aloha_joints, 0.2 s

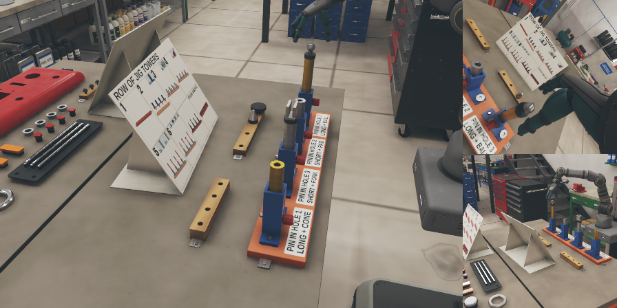R joints -16 16 -51 74 40 71 -51, 514 -121 1176, 0 -1 -100, 97 26 0, 78, tips 13 -6 105, 17 85 106, 4 84 106. Torso joints 531. Base. Camera 419 1027 1521, 23 -81 -54, -96 -27 0
[-0.273, 0.275, -0.890, 1.287, 0.700, 1.246, -0.894, 0.97, 0.013, -0.006, 0.105, 0.017, 0.085, 0.106, 0.004, 0.084, 0.106, 0.531, 0.000, 0.000, 0.000]

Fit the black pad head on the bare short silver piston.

[-0.266, 0.282, -0.888, 1.281, 0.708, 1.250, -0.896, 0.97, 0.013, -0.006, 0.105, 0.017, 0.085, 0.106, 0.004, 0.084, 0.105, 0.531, 0.011, -0.010, 0.000]
